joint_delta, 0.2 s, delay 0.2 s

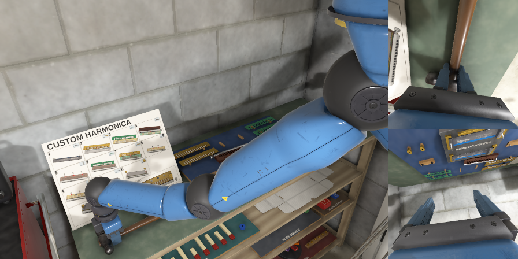R joints 3 -18 137 3 -63 -3, 486 -226 235, 83 0 -56, 0 100 0, 94. L joints 35 35 47 7 -77 54, 559 525 18, 15 -4 -99, -99 -1 -15, 23. Torso joints 780. Base. Camera -108 604 757, 74 -43 -51, -53 -85 -5

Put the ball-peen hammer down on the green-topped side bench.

L498502495498501502513 B500500500
